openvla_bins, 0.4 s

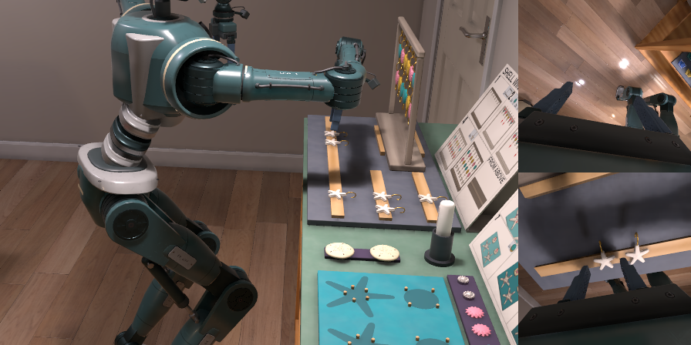R 208 -140 1913, -14 89 44, -5 43 -90, 54. L -116 -377 2257, -2 91 41, 42 38 -82, 110. Base. Camera 722, 2 -91 -41

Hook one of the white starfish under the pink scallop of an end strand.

128 144 135 128 129 128 126 128 128 128 128 128 128 255 128 128 128
